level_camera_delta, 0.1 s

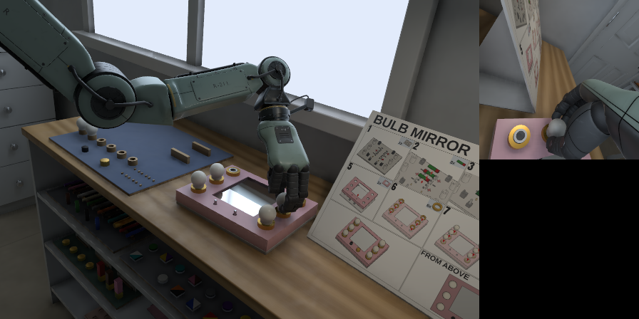R 134 422 720, 0 100 0, 26 0 -96, 29, tips 20 31 149, 30 79 150, 8 79 150, -14 52 68. Base. Camera 498, 4 43 90, 100 -9 0

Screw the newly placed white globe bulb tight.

R500500500500500500504t499498500i500503500m500503500r500500500 B500500500
